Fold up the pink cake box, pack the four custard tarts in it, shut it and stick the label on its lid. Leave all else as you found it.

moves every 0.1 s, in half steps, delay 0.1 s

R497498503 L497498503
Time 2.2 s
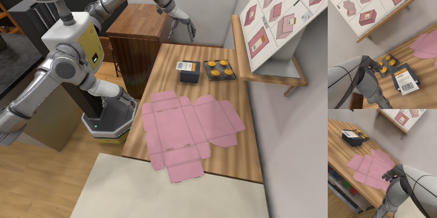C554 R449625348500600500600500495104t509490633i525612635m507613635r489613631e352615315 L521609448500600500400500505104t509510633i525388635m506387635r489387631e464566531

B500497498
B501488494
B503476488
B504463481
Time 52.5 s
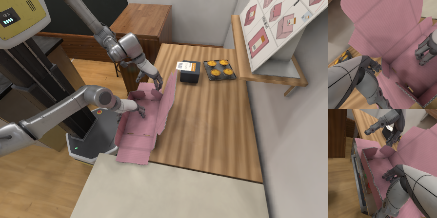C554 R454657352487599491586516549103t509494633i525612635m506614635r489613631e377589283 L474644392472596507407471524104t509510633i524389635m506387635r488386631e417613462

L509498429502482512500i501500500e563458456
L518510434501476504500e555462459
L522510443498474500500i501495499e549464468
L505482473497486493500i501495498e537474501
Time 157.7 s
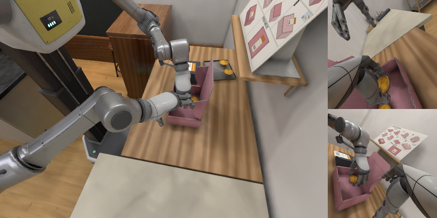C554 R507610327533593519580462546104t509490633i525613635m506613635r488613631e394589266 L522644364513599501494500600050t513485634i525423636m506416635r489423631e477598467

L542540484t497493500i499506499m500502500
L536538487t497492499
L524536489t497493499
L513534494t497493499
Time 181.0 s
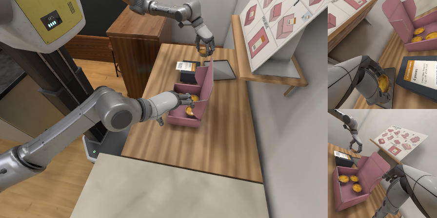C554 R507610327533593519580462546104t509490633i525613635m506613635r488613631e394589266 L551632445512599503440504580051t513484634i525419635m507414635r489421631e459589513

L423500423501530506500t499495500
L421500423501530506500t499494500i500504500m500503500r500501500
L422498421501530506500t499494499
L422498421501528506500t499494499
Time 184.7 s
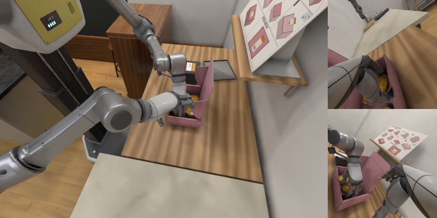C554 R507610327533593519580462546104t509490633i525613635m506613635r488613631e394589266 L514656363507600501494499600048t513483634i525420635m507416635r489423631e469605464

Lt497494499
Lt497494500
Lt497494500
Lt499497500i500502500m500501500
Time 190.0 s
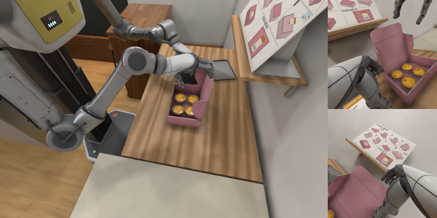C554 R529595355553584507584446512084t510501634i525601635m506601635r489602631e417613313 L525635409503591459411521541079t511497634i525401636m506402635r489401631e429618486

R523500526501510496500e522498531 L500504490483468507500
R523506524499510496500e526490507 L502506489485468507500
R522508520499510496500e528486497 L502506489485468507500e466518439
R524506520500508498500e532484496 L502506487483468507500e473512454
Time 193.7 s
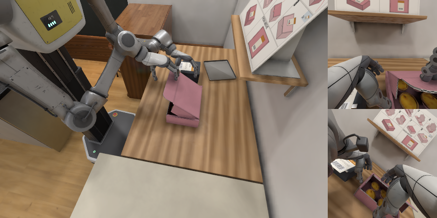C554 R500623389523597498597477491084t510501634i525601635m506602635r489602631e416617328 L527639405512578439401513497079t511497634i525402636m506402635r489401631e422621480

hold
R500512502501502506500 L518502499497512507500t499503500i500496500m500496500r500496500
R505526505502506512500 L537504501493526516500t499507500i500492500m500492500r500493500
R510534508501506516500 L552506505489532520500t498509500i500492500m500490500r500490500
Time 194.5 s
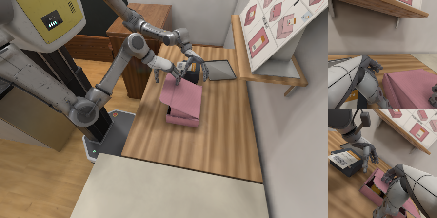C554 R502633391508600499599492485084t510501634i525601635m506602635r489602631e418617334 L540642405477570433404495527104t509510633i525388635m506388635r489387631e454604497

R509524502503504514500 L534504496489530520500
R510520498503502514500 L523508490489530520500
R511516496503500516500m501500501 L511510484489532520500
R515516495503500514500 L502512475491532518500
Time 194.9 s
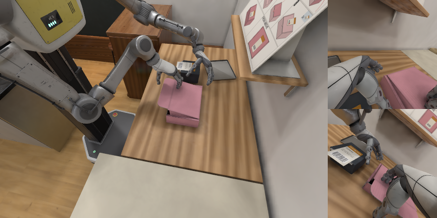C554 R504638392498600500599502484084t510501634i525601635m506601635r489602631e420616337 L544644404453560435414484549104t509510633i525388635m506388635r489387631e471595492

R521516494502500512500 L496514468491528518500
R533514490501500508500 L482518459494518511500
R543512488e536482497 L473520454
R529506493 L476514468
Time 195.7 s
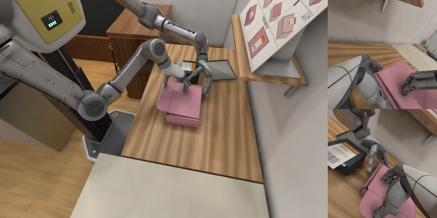C554 R512641390492600501598508483084t510501634i525601635m506601636r489602631e427613338 L540648395439552440423480561104t509510633i525388635m506388635r489387631e476595481

R500514498498500490500 L492498501
R498524500497500482500 L488498502
R496526501495500474500m500502500 L488498502
R496520499497500472500
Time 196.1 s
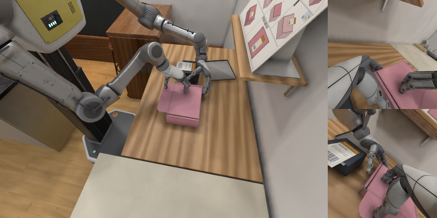C554 R513644390503600499599497483084t510500634i525601635m506600635r489602631e423614336 L538648395439552440423480561104t509510633i525387634m506387635r489387631e475596482

R498522498497500470500m501503500
R502524498497500470500t500501500m501503500
R503526495495500470500
R505524495495498470500t501503500
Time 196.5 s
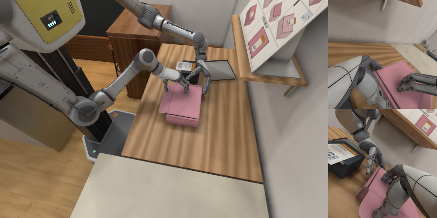C554 R514647390524597496596476484087t510498633i525601635m507602635r489602631e417617333 L538648395440552440423480560104t509510633i525387634m506387635r489387631e475596482

R504520497498498480500t501504500 Li500502501
Rt501505500
R503512495t501504501m500499500
Rm500498500
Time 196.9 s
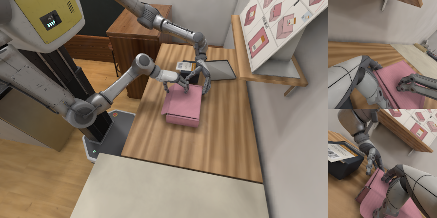C554 R515648390531595495594469485086t510500633i525601635m507604635r489602631e415617332 L538648395440552440423480560104t509510633i525387634m506387635r489387631e475596482

R500512498t500503501i500501500r500501500 Li501503500m501501500
R480508502499502492500t500500501i500505500m500503501r500504500e486504492
R461502507t499497501i500506500m500504501r500506500
R457490508500500498500m499504501 Li500505502
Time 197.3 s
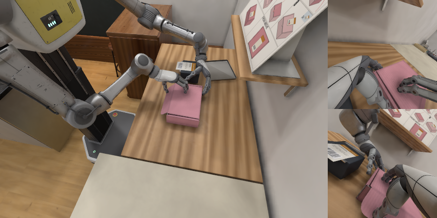C554 R511648390532594494593467484091t510499634i525606635m507607636r489606632e413618331 L539648395439552440423480560104t509510633i525388634m507387635r489387631e475596482

R463476507501502508500t499496500m499502500 Li499508503
R480474502502516512500m500500499 Li499508503
R493480497504530509500 Li499506501m499500500
R499488494501538508500
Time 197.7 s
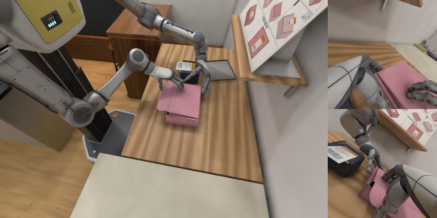C554 R507644391526596493593474474097t509495634i525608635m507608635r489608631e411619337 L538648395440552440423480560104t509510633i524394637m507387635r489387631e475596482

R499490494501536506500m500499500e522492543 Li500501500
R499492494500524502500e524490520 Li500497499
Rt500501500m500498501 Li500495498
Rt500502500 L496498499i501493498
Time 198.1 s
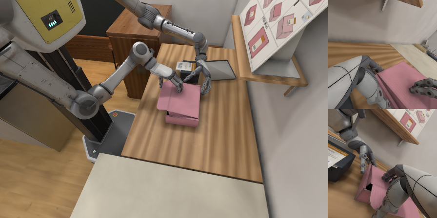C554 R507643390522597490588476458098t509493634i525608635m507608635r489608631e414618343 L539648395439552440423480561102t509510633i524397637m506387635r489387631e475596482

Li501491497
R498498498500498502500t500503500 L496498501i501491497
R495500495503494506500m499498500 L488498502500494500500
R492502491503492508500 L479498506500490500500i500495498
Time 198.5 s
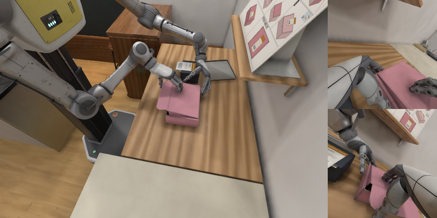C554 R507643390521597491589477460096t510495634i525608635m507608635r489608631e414618342 L538648395440552439422480559104t509510633i525392636m506387635r489387631e474596483

R494496491500498498500 L481498506500492500500
R502490491494506487500
R513488492490514481500 L496498499i500497499
R519490490493518483500m500501500e529490503 Li501496499
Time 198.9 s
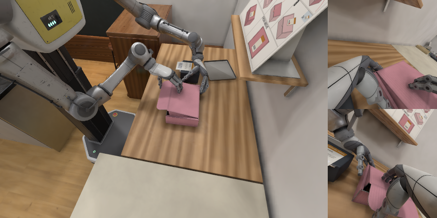C554 R507641388526596487586471458098t509493633i525608635m506606635r489608631e413618342 L536648396443552437420480557104t509510633i524389635m506387635r489387631e471597486

R520490488494520487500e544484496
R522490488494520491500t501505502e550480497
R524490487497520492500t501506502e549476503
R526492487499520496500t501509502e550474505 Li501504501
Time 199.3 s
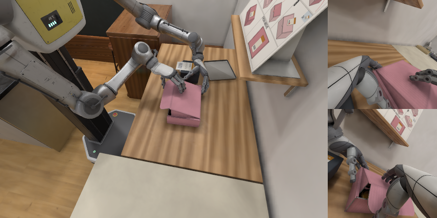C554 R512640386530593479577463448102t509489632i525608635m506607635r489608631e422615341 L536648396443552437420480556104t509510633i525383633m506384634r489386631e471598487

R526494487500520500500t502511503e547476510 Li501505502m501505501
R526496487500520502500t502512503e541478515 Li500506502m501506501
R526498487503518504500e535480514 Li500507502
R526500485507514507500t502511502r500499500e532480510 Li500508503m500507502r500501500
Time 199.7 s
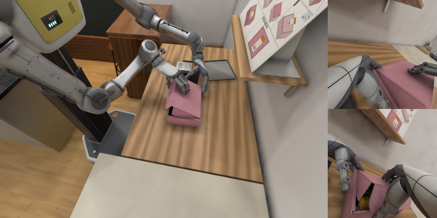C554 R517639384527593476570464439098t509493634i525608635m506608635r489610631e430611343 L536648396443552437420480556104t509511633i525384633m507385634r489386631e471598487

R518506487512510512500m500499500r500497500e530482497 Li500508503m500507502
R508510490517504515500e528482485 Li500508503
R505512493519502517500r499495502e525484479 Li500508503m500506501
R503512493520502519500m500496501r499494502e524484477
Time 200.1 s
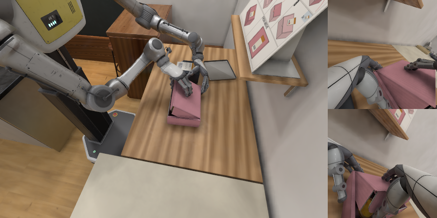C554 R519640382518597482570475434096t510496634i525608635m507610635r489610630e435607341 L536648396443552437420480556104t509510633i525387635m507388636r489387631e471597486

R501514494520502521500m500495501e522486478
R499512494520500519500r500496501e514490485 L496498499
R499512494515500514500t501507501m500494501e505496493 Lm500503500
Rm500494502
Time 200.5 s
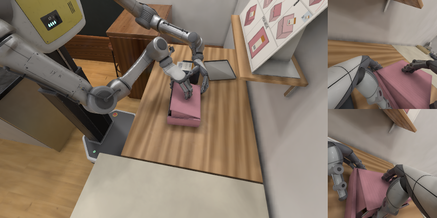C554 R519642382509599491572487432098t509494633i525607635m507610634r489608631e438605337 L536648396443552437420480556104t509510633i525387635m506388636r489387631e471597486

Rm499493502
hold
R500508498t501509502i500501500m499494502r500499501 L498496500t501496501i501504502m500501500r500502500
R496508499510498508500t501505502i500504500m499498503r500502501 L508486509500498500500t501492501i500502501m501500500r500505500
R490510500510492510500t500504502i500505500m499499503r500504501 L518474521500494500500t502490501i500501501m501500500r500508500
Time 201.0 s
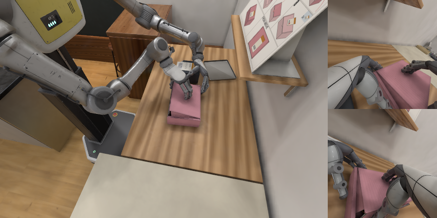C554 R518642382508599492573489433099t509494634i525610635m506610635r488607632e438606337 L537647397443552436419480556101t509506634i525388635m506388636r489390631e471597487

R488508500512490512500t500502501m500499502r500506499 L525468528500494500500t502490500m500499500r500510500
R486506501512490512500m500499501 L525470524500494500500t502490500r500511500
R490506500515494517500t499496499m501499501 L517478513t502490500r500511500
R492508499518496519500t499494498m501498500 Lt502490500r500510500
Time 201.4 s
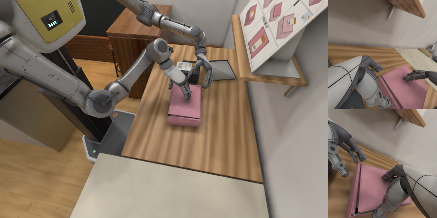C554 R516644382500600499578500437100t509495635i525611635m506613636r488613631e436607335 L542642401446552434417480552088t511493634i525390636m507388636r489403631e472595490

R496506499515498516500 Lt502490500r500510500
R496506499507500507500 Lt502490500r500511500
Rm500495501 Lt502490500r500511500
Rt500499500m500494501 Lt501492500r500511500
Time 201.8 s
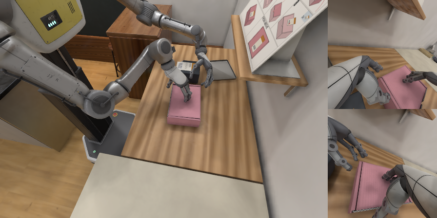C554 R516643382495600504578507438104t509490633i525611635m506615635r488613631e436607335 L542642401446552434417480553076t513480634i525390636m507388636r489417631e472595490

Rm500493501 L498498500t501493500r500505500
Lt499501499i500501500m500502500r500473500
Rm501493502 Lt500491497i500508502m500506500r500472500
Rm501492502 L498498498t500502500i500500499m500503500r500507499
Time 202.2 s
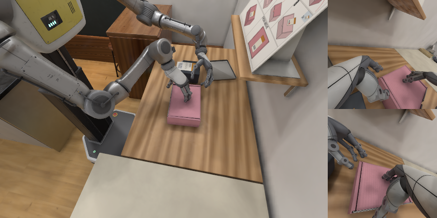C554 R516644382495600504578506438104t509490633i525611635m506615635r488613631e436607335 L542642402446552434417480553066t514475633i524395637m507390635r489400632e472595490

Lt500501501i500499498m500504500r500509499
Lt499503502i500500498m500506500r500507499
Rm501491502 Li500505499m500509500r500500499
Li500507499m500510500r500506500
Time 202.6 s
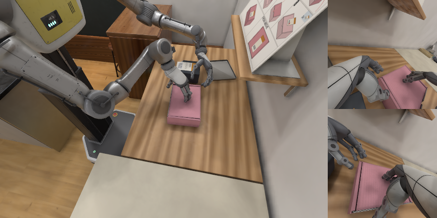C554 R516644382495600504578506438104t509490633i525611635m507615635r488613631e436607335 L542642402446552434417480553061t514475634i524398636m506398635r489411631e472595490

Rm500490502 Lt500498500i500509500m500510500r500510500
Lt500498500i500510500m500511500r500510500
Lt500497500i501510500m500511500r500505500
Rm500489502 Li501510500m500511500r500505500
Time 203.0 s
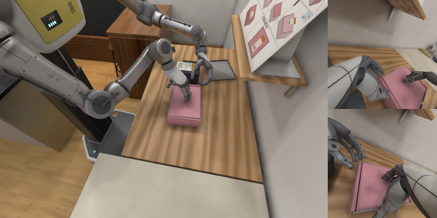C554 R516644382495600504578506438104t509490633i525611635m506614635r488613631e436607335 L542642402446552434417480553046t515474635i525410636m506411636r489422631e472595490

Li500510500m500511500r500504500
Rm501489502 Li500511500m500500499
Lt500496499i500502499m500501499r500498500
Rm501493502 Lt501492498i500503499m500503499r500498500
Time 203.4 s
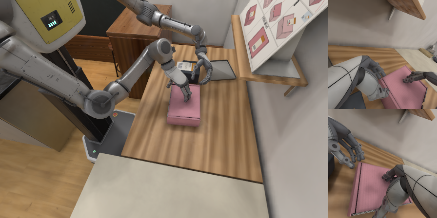C554 R516643382495600504578506438104t509490633i525611635m507611635r488613631e436607335 L542642402446552434417480553036t515471634i525422636m506416635r489425631e472595490

Lt501492498m500505500r500499500
Lt499504500i500500501m500500501r500501500
Rm500494501 Li500502500m500501500r500502500
R496498499 L499492504i500504500m500505500
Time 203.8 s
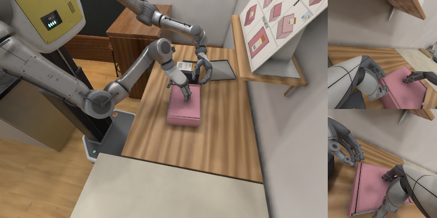C554 R516643382495600504578506438104t509490633i525611635m507611636r488613631e436607335 L542642402446552434417480553031t516468633i525422635m506419635r489424631e472595490

R496472499503498506500 L497478519m500505500
R497454492503492504500m500496501e518486487 L494464534501498496500m500505500
R501454482500480502500m500504499 L489460541504496491500t500492498i499503499m500501499
R500470469498468502500m500507499 L483464538508494486500t500501500i500500501m500501500
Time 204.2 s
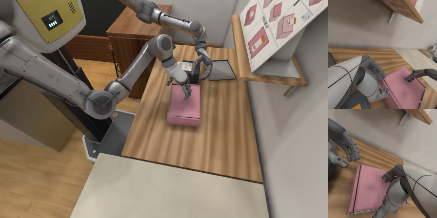C554 R516637381493600504582508443103t509490633i525611635m507606637r488613631e438605331 L542636408448555434416482551029t515471633i525427635m506425635r489426631e470592497

R503484463498464502500 L476472533509492484500t500498500i500501500m500501500
R503492461500464502500 L471478530511490482500t500493499i500505499m500503500
R503494463500464502500 L470482526511490480500t500502501i500499500m500501500
R504492465498464502500 L469486522511490480500
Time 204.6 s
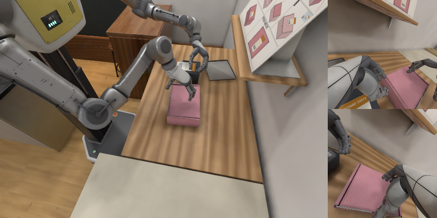C554 R517635373490600501594509466104t509490633i525611635m507612636r488613631e438603319 L537632414460566436411489544022t516466633i525430635m506427635r489426631e461591508

R504494465498464502500 L469488518511490480500i500497501
R503494463500464502500e501476439 L468490516511490480500
R503494463500464500500 L468490516510490478500
R503494461498464500500 L468492516510490478500
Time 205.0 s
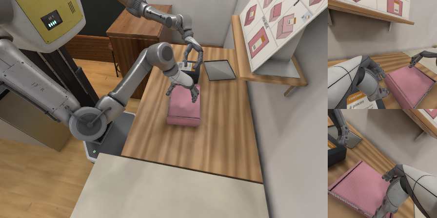C554 R518634366489599497599510491104t509490633i525611635m507612636r488613631e437599307 L532630419476576439407500537029t515472634i525427636m506427635r489426631e451593514

R503494463498464502500 L468492516511490480500
R504494465500464502500 L468494516511490480500
R504492465500464502500 L468494516511490480500
R503494463500464502500 L468494516511490480500
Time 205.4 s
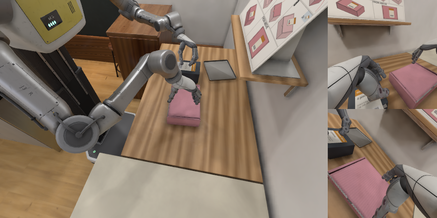C554 R519633359489599493598512518104t509490633i525611635m507612636r488613631e437593296 L527629423492582444405512530029t515472634i525427636m506427635r489426631e438598515

R503494463498464502500 L468492516511490480500
R503494463498464502500 L468492516511490480500
R501492463500464502500 L468494516512490477500
R501494463500464502500 L470494514512490477500
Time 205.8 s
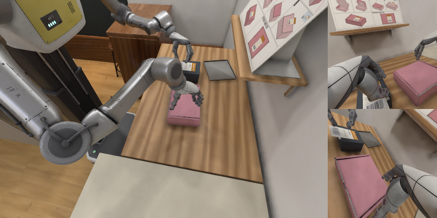C554 R520632351490599489589514542104t509490633i525611635m507612636r488613631e437586287 L521628427509587451406524524029t515472634i525427636m506427635r489426631e425604513

R503494463500464500500 L470494516511490480500
R504494465498464500500 L474494513509490484500
R502494465498464502500 L483496507506494489500
R502494469498470502500
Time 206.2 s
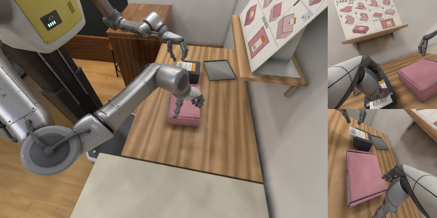C554 R521631345492599486577515562104t509490633i525611635m507612636r488613631e437581282 L517627429522588457408533520029t515472634i525427636m506427635r489426631e415608509

R501496482500484502500
hold
hold
R498498500500500500500
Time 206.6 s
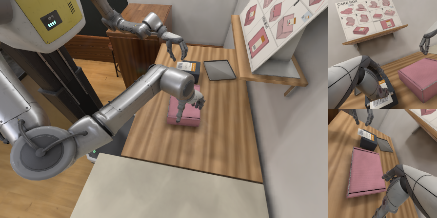C554 R522631342492599485570516570104t509490633i525611635m507612636r488613631e438576279 L517627430523588458408534520029t515472634i525427636m506427635r489426631e413609508

R498498500
hold
hold
L499502504502498500500e509496506
L498508511506494499500e508494511
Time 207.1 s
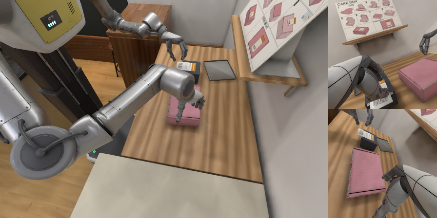C554 R522631342492599485570516570104t509490633i525611635m507612636r488613631e438576279 L517627430523588458408534520029t515472634i525427636m506427635r489426631e413609508

L497514519510488498500e505492513
L496518525515484495500e503488516
L495518529519482490500e502484520
L491516530520480486500e502482522
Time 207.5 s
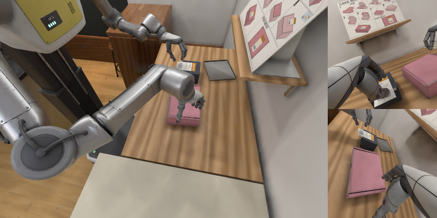C554 R522630342492599485570516570104t509490633i525611635m507612636r488613631e438576279 L517630434527590466407534516029t515472634i525427636m506427635r489426631e413607511

L487514527519480480500e501482526
L481508520518484476500e501480526
L474502513515490473500e501478526
L469498506513494471500e501476526
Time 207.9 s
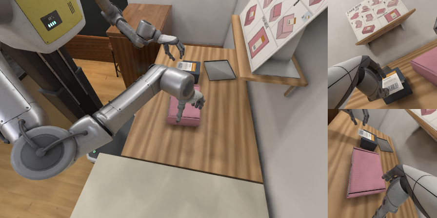C554 R522630342492599485570516570104t509490633i525611635m507612636r488613631e438576279 L515633440544588484412546508029t515472634i525427636m506427635r489426631e413602518

L463496497509498472500e500480524
L462494491505504473500e502480522
L463496486502506477500e504482520
L467498488501508484500e503486514
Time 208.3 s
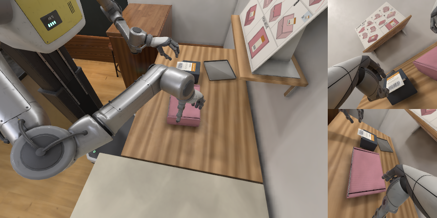C554 R522631342492599485570516570104t509490633i525611635m507612636r488613631e438576279 L509632440561578489422562511029t515472634i525427636m506427635r489426631e412598522

L478498492502506489500e503492508
L489498496e503496504
L495498497e504500501
hold
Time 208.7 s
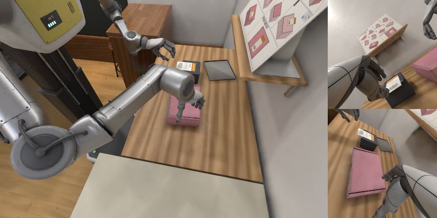C554 R522630342492599485570516570104t509490633i525611635m507612636r488613631e438576279 L505632438566574488427567514029t515472634i525427636m506427635r489426631e412597523

hold
hold
hold
L510520498499500496500
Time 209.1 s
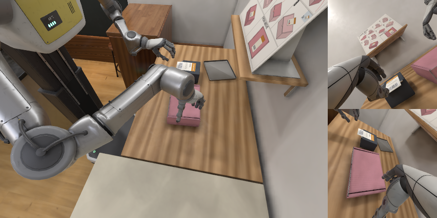C554 R522631342492599485570516570104t509490633i525611635m507612636r488613631e438576279 L505632438566574488427567514029t515472634i525427636m506427635r489426631e412597523

L522542498499502494500
L530554497499502494500
L530548497499502494500
L530532495
